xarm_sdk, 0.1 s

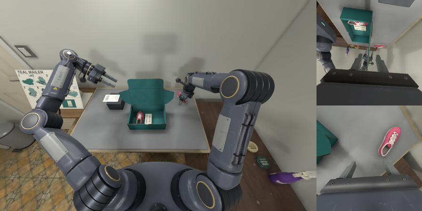R 578 -184 1012, 19 3 -98, 76 -63 13, 82. L 552 263 1190, -1 -77 -64, 100 2 -3, 40. Base. Head 0 50. Camera 51 1 1587, 64 0 -77, 0 -100 0
right.set_servo_cartesian([578.1, -184.2, 1011.6, 172.5, -8.2, 51.4])
right.set_gripper_position(634)
left.set_servo_cartesian([552.1, 263.3, 1189.7, -177.1, 49.9, 93.1])
left.set_gripper_position(311)
base.move(0.0, 0.0, 0.0)
head.move(0.0, 50.3)

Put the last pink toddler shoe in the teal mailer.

right.set_servo_cartesian([637.2, -196.6, 1003.7, 175.2, -10.7, 33.4])
left.set_servo_cartesian([551.6, 263.3, 1189.7, -177.1, 49.9, 93.1])
base.move(0.1, -0.1, 0.0)
